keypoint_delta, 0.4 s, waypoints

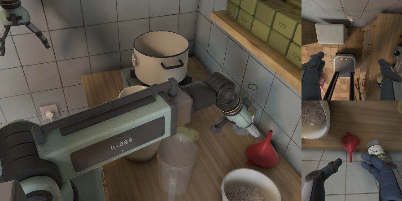R 290 598 606, 53 81 25, -43 0 90, 45, tips 0 -32 145, 12 31 146, -12 31 146. L -441 479 891, 0 100 0, 96 0 29, 126, tips 0 75 145, 12 -74 147, -12 -74 147. Camera 1581, 0 63 78, 100 0 0

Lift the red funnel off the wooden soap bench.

R523542508528475507525474516t500500500i500500500m500500500
